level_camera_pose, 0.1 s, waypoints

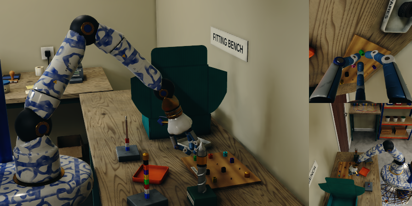R 110 651 1528, 36 93 9, 90 -37 25, 18, tips 0 -8 147, 18 11 146, -18 11 147. Base. Camera 1554, -1 30 96, 100 3 0
R528663632536593509590463525018t500500500i500500500m500500500 B500500500

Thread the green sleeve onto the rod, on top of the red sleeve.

R530669633m500500501 B501499500
